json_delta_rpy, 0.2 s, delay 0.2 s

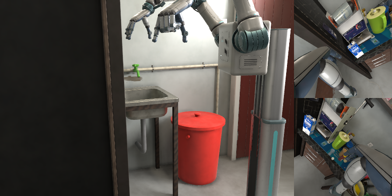R 554 0 416, 0 0 -100, 90 44 0, 93, tips 15 -10 122, 20 103 119, 4 96 124, -13 101 121, -28 100 99. L 430 437 401, 0 0 -100, -90 -44 0, 65, tips 15 10 122, 16 -103 119, 7 -36 87, -9 -32 79, -19 -32 72. Camera 486 1284 406, 3 -97 -23, -100 -2 -3

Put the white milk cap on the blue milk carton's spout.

{"right": {"grip": 0.70, "middle": {"middle_x": 0.7, "middle_y": -3.2, "middle_z": -6.1}, "ring": {"ring_x": 1.7, "ring_y": -7.8, "ring_z": -15.0}, "little": {"little_x": 3.5, "little_y": -14.1, "little_z": -20.1}}}
